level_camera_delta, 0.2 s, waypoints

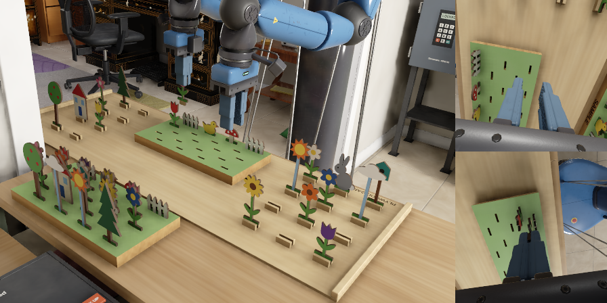R -91 364 1108, -1 100 1, 62 0 78, 3. L 29 372 876, 0 100 1, -62 0 -78, 25. Base. Camera 516, 2 45 89, 100 -5 0

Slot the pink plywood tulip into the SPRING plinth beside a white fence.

R557504444499499500497 L555507413499499500500 B499500501
